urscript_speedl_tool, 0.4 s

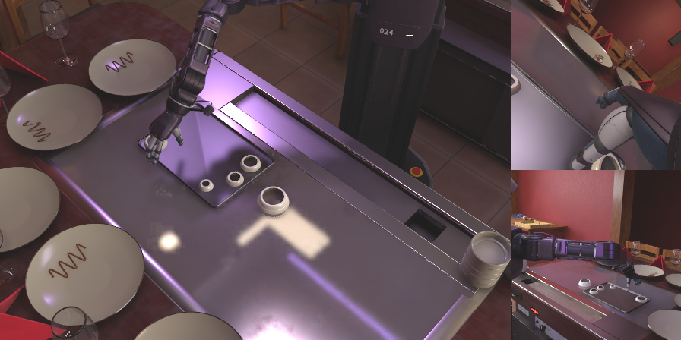R -239 1182 1060, -8 99 -9, -67 -12 -73, 81, tips 13 -11 103, 20 89 104, 5 90 105, -8 33 56, -17 33 50. Base. Camera 1233, 0 77 64, 100 0 0

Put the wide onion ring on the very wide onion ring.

speedl(in_tool([-0.152, 0.049, 0.019, -0.07, -0.02, 0.07]), a=5)
rq_move(0)
set_thumb([0.000, 0.000, 0.000])
set_index([0.000, 0.000, 0.000])
set_middle([0.000, 0.000, 0.000])
set_ring([0.000, 0.000, 0.000])
set_little([0.000, 0.000, 0.000])
set_base([0.000, 0.000, 0.000])
